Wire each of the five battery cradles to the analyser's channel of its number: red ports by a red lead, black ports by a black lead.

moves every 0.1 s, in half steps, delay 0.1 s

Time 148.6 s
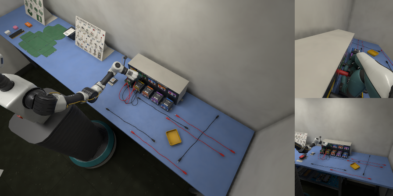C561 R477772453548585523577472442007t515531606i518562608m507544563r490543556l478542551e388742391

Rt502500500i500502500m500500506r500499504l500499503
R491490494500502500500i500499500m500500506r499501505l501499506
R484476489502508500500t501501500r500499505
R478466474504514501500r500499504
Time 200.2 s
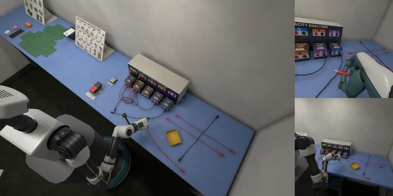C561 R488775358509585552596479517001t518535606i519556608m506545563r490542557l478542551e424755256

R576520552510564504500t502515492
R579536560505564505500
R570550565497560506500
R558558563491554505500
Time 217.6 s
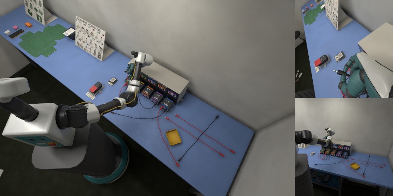C561 R451744443432555452478546586001t517534606i518557608m506545562r490543556l478541551e462723371

R495498495
hold
hold
hold
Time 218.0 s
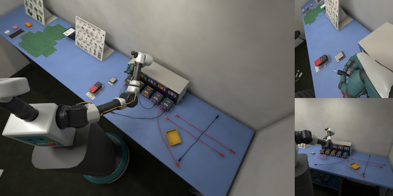C561 R451744442432555452478546586001t517534606i518557608m506545562r490543556l478541551e462723371

hold
B498499495
B491497481
B483494463
B477492450
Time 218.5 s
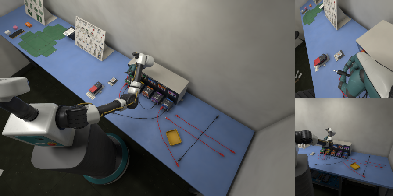C561 R458745436430555455482547586001t517534606i518557608m506545562r490543556l478541551e466723362

B477492450
B482493461
B491496481
hold
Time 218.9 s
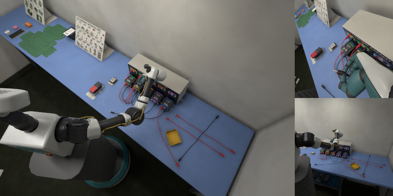C561 R474744413425555465492546589001t517534606i518557608m506545562r490543556l478541551e473723343

hold
hold
hold
hold
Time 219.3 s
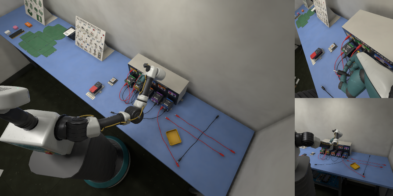C561 R473745417425555463492547588001t517534606i518557608m506545562r490543556l478541551e472723344

hold
hold
hold
hold
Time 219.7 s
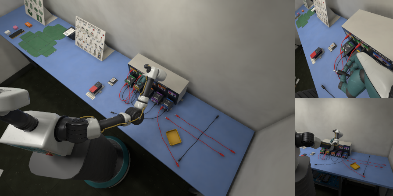C561 R473744415425555464492546588001t517534606i518557608m506545562r490543556l478541551e472723343

hold
hold
hold
hold
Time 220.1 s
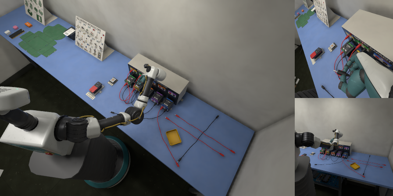C561 R473744416425555464492546588001t517534606i518557608m507545562r490543556l478541551e472723343

R519496487491516503500
R543494477483534505500
R563490466477548506500
R569484463473556505500
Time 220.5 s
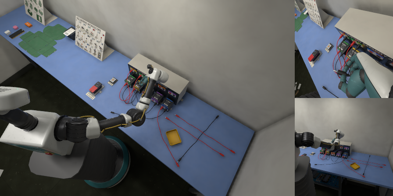C561 R481744413417550474507555583001t517534606i518557608m506545562r490543556l478541551e477721337

R571480464471558501500
R571478468472558499500
R568478473473558493500
R567482477471558489500
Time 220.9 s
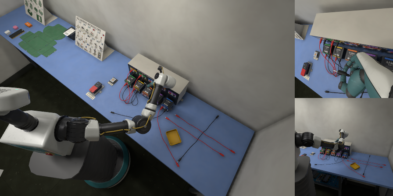C561 R496740408412548500538570561001t517534606i518557608m506545562r490543556l478541551e485714324

R565488479470558485500
R564496481473556481500
R562506482476556477500
R562514480476556474500
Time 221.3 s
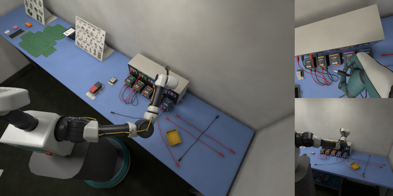C561 R510740405424561523565571526001t517534606i518557608m506545562r490543556l478541551e488709317

R560524480478556474500
R561536478479556472500
R557550477480556472500t502508496i502492495
R553562473483556471500t502510495i502490494m500500501
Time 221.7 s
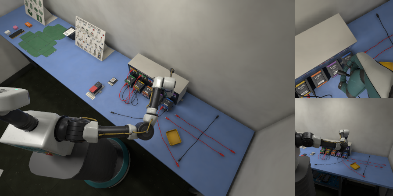C561 R522747402446576537579560492001t517534606i518557608m506545562r490543556l478541551e488711315

R546578467483556471500t502512494i502489493
R539586464485554469500t502513493i503488492
R526584470489548472500t502515492i503486491
R516570480493538472500t502516491i503485490
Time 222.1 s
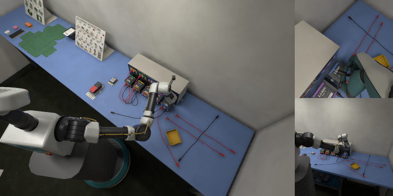C561 R534763396479588543580541455001t518535606i519556607m506545563r490543556l478541551e483721316

R511546498499530471500
R508524514505524472500
R504506515505514481500t501514493i502486492
Rt501509496i501490495m500501499l500501499
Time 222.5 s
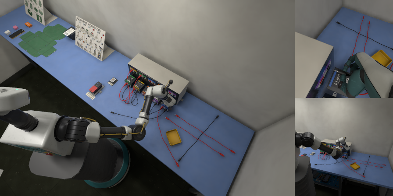C561 R537772396504589545575527440001t518535606i519556608m506545563r490543556l478541551e475732319

Rt501507497i501492496
Ri501493496
hold
Rm500499500
